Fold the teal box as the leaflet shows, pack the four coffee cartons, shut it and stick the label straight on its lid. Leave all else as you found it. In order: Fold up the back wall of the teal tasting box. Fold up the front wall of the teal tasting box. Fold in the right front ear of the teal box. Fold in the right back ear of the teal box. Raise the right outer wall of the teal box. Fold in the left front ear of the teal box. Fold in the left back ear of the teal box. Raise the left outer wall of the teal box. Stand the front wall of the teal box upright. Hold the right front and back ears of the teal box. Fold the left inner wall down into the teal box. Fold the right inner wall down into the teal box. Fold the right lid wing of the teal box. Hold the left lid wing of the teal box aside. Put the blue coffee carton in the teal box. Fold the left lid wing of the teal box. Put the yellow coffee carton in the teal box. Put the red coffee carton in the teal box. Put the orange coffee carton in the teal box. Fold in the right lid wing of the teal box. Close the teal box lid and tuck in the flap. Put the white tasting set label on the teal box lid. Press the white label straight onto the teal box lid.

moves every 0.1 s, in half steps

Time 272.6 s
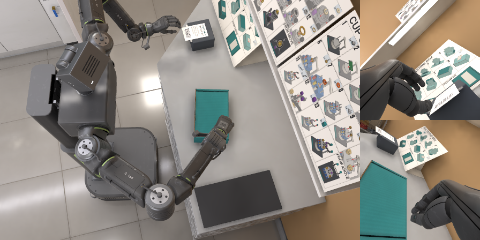C570 R538846370508598516545482587000t513532605i518542606m503543606r489543602l477544592e480788286 L492859497581556519446583487026t513480604i518441605m504441605r490440602l477439592e399799512

Rt500505498i500497499m500498499
Rt502520491i499489495m501494497
Rt504528485i498484492m501492496
R498500497t503518492i498489495m500496497 L498498497
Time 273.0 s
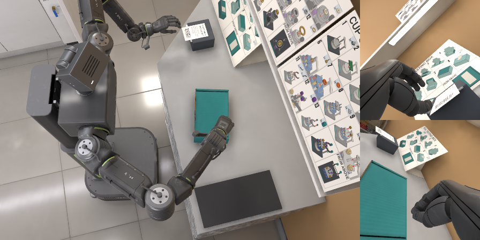C570 R538846370508598516545482587000t512538603i518541605m504540605r490542602l477544592e481788286 L492858497581556519446583487026t513480604i518441605m504441605r490440602l477439592e399799512

R496500495t502507498i499494498m500498499
Rt501499500i500498499m499500500
Ri502497499
Rt501500499
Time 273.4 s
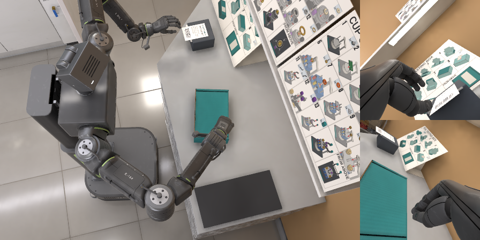C570 R538846370508598516545482587000t512536604i518542605m503541605r490542602l477544592e480788286 L492858497581556519446583487026t513480604i518441605m504441605r490440602l477439592e399799512

hold
Rt501502499m501500500 L500508497502500496500
L510536493503498488500
Rm501499500 L521556492504500482500
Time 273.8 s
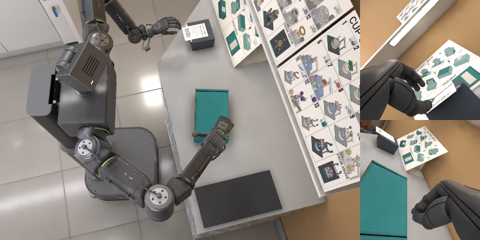C570 R538846370508598516545482587000t511535603i518541605m503541605r490542602l477544592e480788286 L492860497582554520448584488026t513480604i518441605m504441605r490440602l477439592e402801513

L535554496504500485500
Ri501500500 L542536503503500490500
R497498500t500502499 L539516506
L531504504
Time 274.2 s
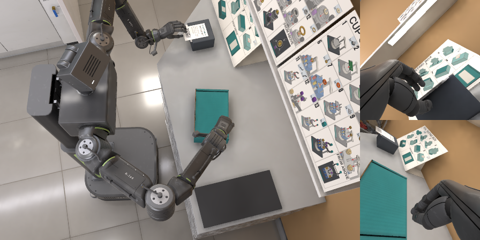C570 R538846370508598516545482587000t512534603i519540605m504541605r490542602l477544592e480788286 L499868497586547520454588489026t513480604i518441605m504441605r490440602l477439592e417808514

Ri500501500
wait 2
L499498498
hold
Lt500496500i500504500m500504500r500504500l500504500
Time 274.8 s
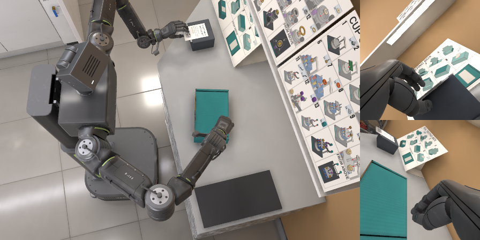C570 R538846370508598516545482587000t511534603i518540605m504540605r490542602l477544592e480788286 L501868497586547520454588489026t513480604i518441605m504441605r490440602l477439592e418808514

Lt500495500i500505500m500505500r500505500l500505500
Li500505500m500505500r500505500l500505500
Lt500496500i500505500m500505500r500505500l500505500
Lt500496500i500505500m500505500r500505500l500505500
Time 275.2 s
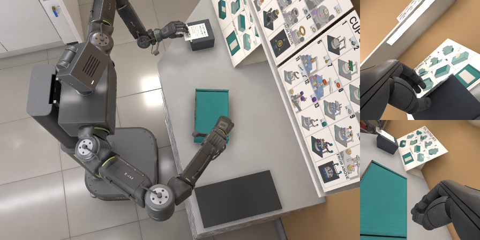C570 R538846370508598516545482587000t511534603i518540605m504540605r490542602l477544592e480788286 L501868497586547520454588489015t513475604i518447605m504447605r490446602l477445592e418808514

Lt500496500i500505500m500505500r500505500l500505500
Lt500496500i500505500m500505500r500505500l500505500
Lt500496500i500505500m500505500r500505500l500505500
Lt500496500i500506500m500505500r500505500l500505500
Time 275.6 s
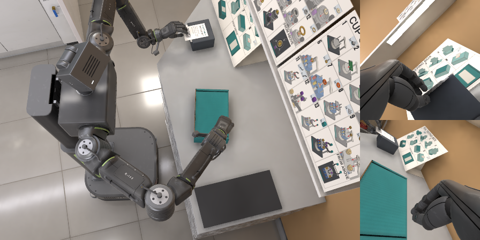C570 R538846370508598516545482587000t511534603i518540605m504540605r490542602l477544592e480788286 L501868497586547521454588489004t513470604i518453606m504453605r490452602l477451592e418808514

Lt500495500i500505500m500505500r500505500l500505500
Lt500495500
Lt500495498i499504498m500501498r500506500l500506500
L495492496t501490496i499506498m500503498
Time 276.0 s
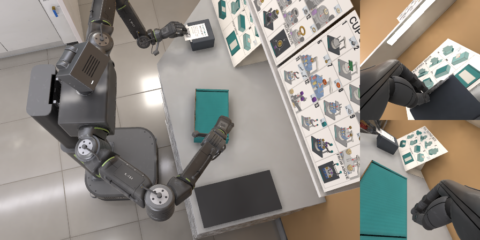C570 R538846370508598516545482587000t511534603i518540605m504540605r490542602l477544592e480788286 L501868497586547521454588489000t513469605i518456606m504456606r490457602l477456592e418808514

L484476495t502485493i499509496m500504497r500503499
L472454493r501504498
L463430490i499509496m500504498r501505498e433460500
L460412490t501488495m500504498r501503499
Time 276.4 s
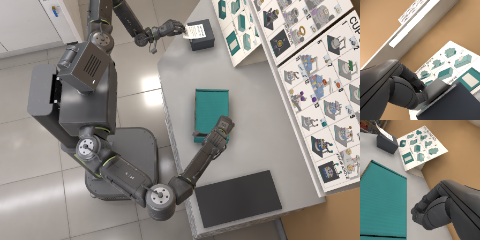C570 R538846370508598516545482587000t511534603i518540605m504540605r490542602l477544592e480787286 L498861497586548521454588489000t513465603i518457605m503457605r490461602l477460592e410804514

L466404491t501489496
L481412482i500510496
L508434454498504497500
L535462426496506498500
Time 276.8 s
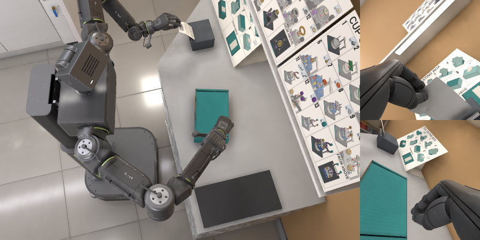C570 R538846370508598516545482587000t511534603i518541605m504540605r490542602l477544592e480787286 L494847493586548520454588489000t513465603i519457605m503457605r490462602l477460592e399797512

L554482405493508498500
L562490396494508499500
L564494392494508499500
L563494391494508499500
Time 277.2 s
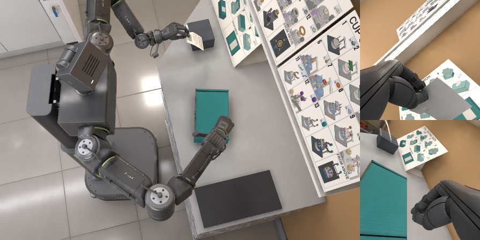C570 R538846370508598516545482587000t512534603i518541605m504540605r490542602l477544592e481787286 L504844478587548516454588488000t513466604i519458605m503457605r490462602l477460592e413804514

L558494387493508498500
L553494383492510499500
L550494383492510499500e602570473
L547496382492512499500e587586463
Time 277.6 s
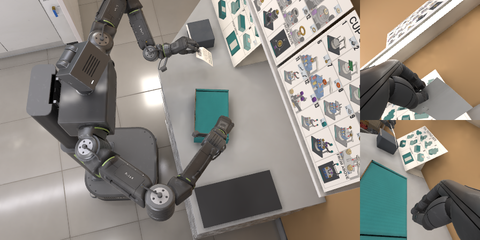C570 R538846370508598516545482587000t512534603i519541605m504540605r490542602l477544592e480787286 L516844456588547508454588486000t513466604i519458605m503457605r490462602l477460592e435813511

L545496384492510499500e577598453
L543494383492510499500e571600442
L534498382e563610428
L526502378496506498500e551618415
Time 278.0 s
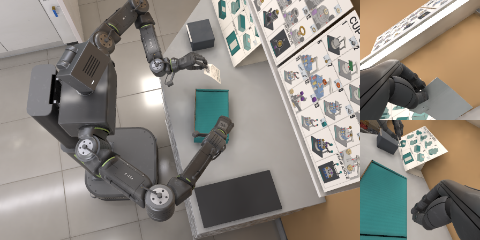C570 R538846370508598516545482587000t512534603i519541605m504540605r490542602l477544592e480787286 L523843435588548501453587485000t513466604i519458605m503457605r490462602l477460592e448831502

L518504377e541624397
L511506374499502498500e532620386
L507506372e521616372
L505512374e507608362
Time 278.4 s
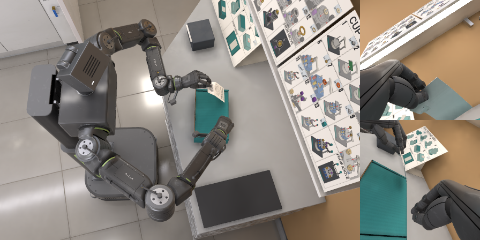C570 R538846370508598516545482587000t512534603i519541605m504541605r490542602l477544592e480787286 L527844413588547500453587484000t513466604i519458605m503457605r490462602l477460592e454852482

L502520376e486602358
L495526394e473582373
L494520432e476550418
Ri500499500
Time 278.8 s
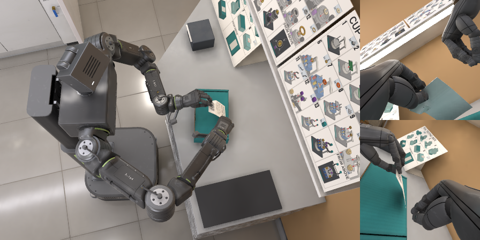C570 R538846369508598516545482587000t512534603i519541605m504541605r490542602l477544592e480787286 L527848395588547500453587484000t513466604i519458605m503457605r490462602l477460592e451867461

Rt501503500
hold
hold
Rt500502499
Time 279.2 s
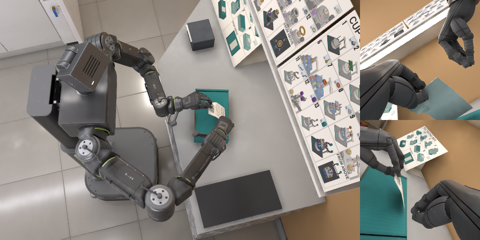C570 R538846370508598516545482587000t512535604i519542606m504541605r490542602l477544592e480787286 L527848394588547500453587485000t513466604i519458605m503457605r490462602l477460592e451867460

Rt500502499i499498499
hold
L500500503
Li497510496m501505498
hold
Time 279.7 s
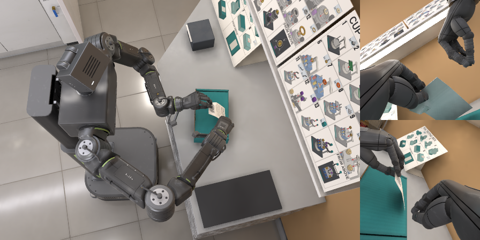C570 R538846370508598516545482587000t512535603i518542605m504541605r490542602l477544592e480787286 L527849394588547500453587485000t513466604i518458605m504457605r490462602l477460592e451867460

hold
L500500503508504501500e494502502
L504502505517506500500i500509496e485504506
L506504505524508499500e482506509
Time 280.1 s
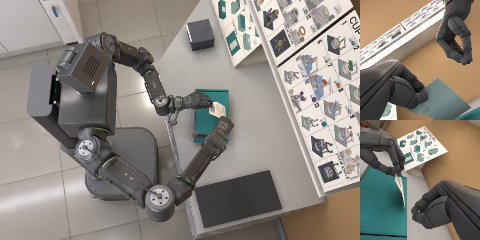C570 R538846370508598516545482587000t512535603i518542605m504541605r490542602l477544592e480787286 L528849394588547500453588491000t512466604i516458605m504457605r490462602l477460592e449868460

L505508506525510496500e479506508
L494516505517508492500e476508511
L481526504509504488500
L471534502502502483500
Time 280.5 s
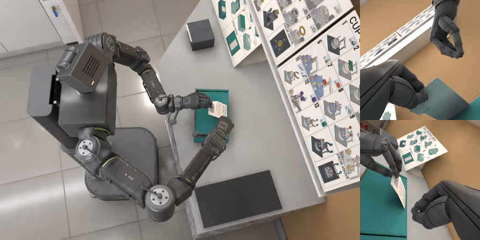C570 R538846370508598516545482587000t512535603i518542605m504541605r490542602l477544592e480788286 L527852395590543502457590501000t512466604i516458605m504457605r490462602l477460592e445869462

Rt500503499 L471532502500500483500
L480522500
L488512501
L496504501500500497500
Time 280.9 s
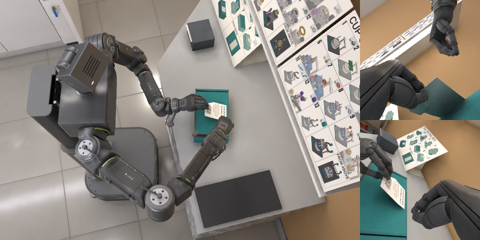C570 R538846370508598516545482587000t512535603i518542605m504541605r490542602l477544592e480788286 L524856395593537501463593501000t512466604i516458605m504457605r490462602l477460592e441870463

hold
hold
hold
L496504501t502491497i500507498m500503499
L491510502t501497499i500502499m500501499
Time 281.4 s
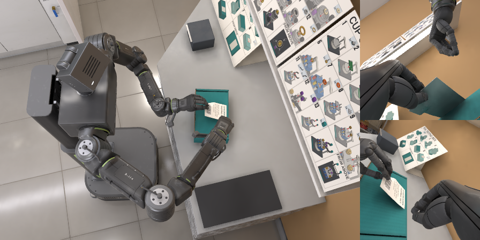C570 R538846370508598516545482587000t512535603i518542605m504541605r490542602l477544592e480788286 L524856395593536501464593502000t512466604i516457605m504457605r490462602l477460592e441870463

Rt501503500i499497499 L488514501t500501500i500499500m500499500
L487516502t500501500r500498500l500498500
L487516502t500502500i500498500m500498500r500497500l500497500
L488514501t500503500i500498500m500497500r500496500l500496500
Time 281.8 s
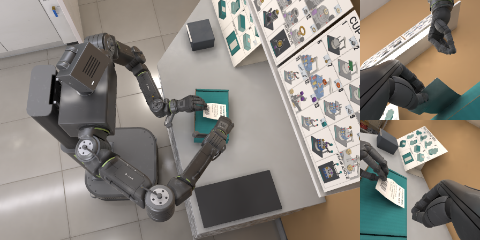C570 R538846370508598516545482587000t512535604i518542605m504541605r490542602l477544592e480788286 L522858395593536501464593502000t512467604i516456605m504456605r490462601l477459592e439870464

Ri500497499 L491510502t500507500i500493500m500493500r500493500l500494500
Lt500512500i500490500m500490500r500484501l499487501
Lt500512500i501491500r500487501l499489500
Rt500502499 Lt501510500r499491500l500493500
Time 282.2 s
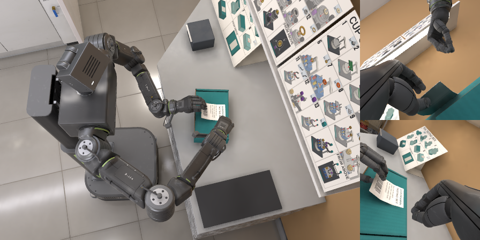C570 R538846370508598516545482587000t512536604i518543606m504541605r490542602l477544592e480788286 L521860395593536501463593502019t512478604i516447605m504446605r490447602l477447593e439871464

Li501498500l500495499
Li501499500
Ll500498500
R498502507498502501500 Lt500499501
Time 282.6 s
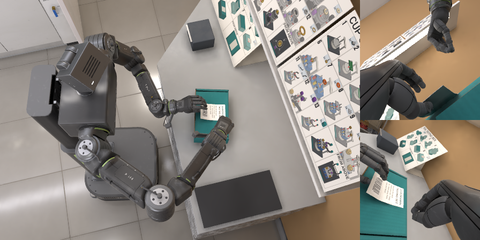C570 R538846370508598516545482587000t512535604i518542605m504541605r490542602l477544592e480788286 L521860395593537501463593502026t513483604i517445605m504445605r489444602l477443592e439871464

R503522540495510504500 Lt500498501
R507544580492522506500 Lt500497501
R509560608489530506500e561476619 Lt501497500
R507564617489532506500e559504623 Lt501497500
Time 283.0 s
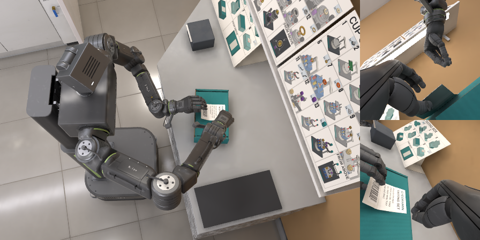C570 R539852380506599511555487583000t512535604i518542605m504541605r490542602l477544592e487783298 L521860395593537502463593502024t512481605i518445605m504445605r489444602l477442592e439871464

R507566600492528503500e548534601
R504566572496524501500 Lt500498500
R500560540
R498548517 Lt499499500
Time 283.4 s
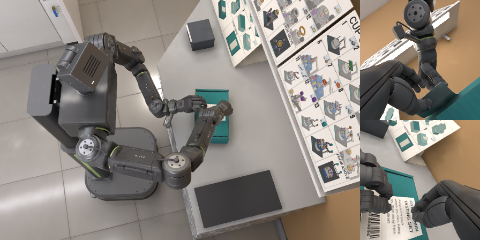C570 R540864394505600506566492575000t512535604i518542605m504541605r490542602l477544592e494790312 L521860395593537501463593501021t514478605i518445605m504445605r489444602l477442592e438871464

R498528504
R497512500
R497510500t503516494i498490496m500496498
Rt505528484i497483491m500492495
